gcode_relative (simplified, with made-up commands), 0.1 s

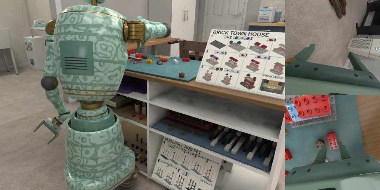R 613 -151 850, -1 -1 -100, 56 83 -1, 38. L 18 392 361, -43 63 -64, -4 70 72, 110. Base. Camera -1089 -560 1148, 91 21 -36, 22 -97 -1

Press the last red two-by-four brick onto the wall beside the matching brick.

T1 G91 G1 X0.8 Y-0.1 Z-9.1
